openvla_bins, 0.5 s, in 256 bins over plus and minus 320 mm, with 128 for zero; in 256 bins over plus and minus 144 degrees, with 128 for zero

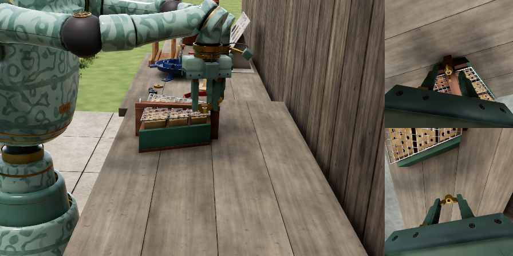R 30 -55 1254, -4 94 33, 96 -6 28, 39. L 65 -86 1457, -4 95 32, -51 25 -82, 48. Base. Camera 518, 4 -94 -33

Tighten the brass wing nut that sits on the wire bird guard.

128 128 128 128 128 128 67 128 128 128 128 134 130 0 128 128 128
